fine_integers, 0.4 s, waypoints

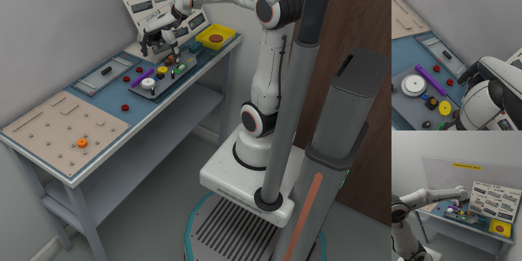R 560 -107 92, 0 0 -100, 97 22 0, 80, tips 21 -3 177, 21 134 178, 8 62 106, -14 57 94, -30 56 84. Base. Camera -232 810 872, 40 -59 -70, -83 -56 0
56025,-10662,9217,19563,24577,-47,7953,2126,-290,17691,2148,13395,17788,844,6190,10596,-1397,5677,9398,-3039,5573,8408,0,0,0

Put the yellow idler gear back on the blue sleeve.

56032,-11199,8679,20689,23666,-27,5095,2125,1725,17664,2147,11237,17566,835,6198,10588,-1399,5681,9416,-3013,5574,8410,4,-1,3
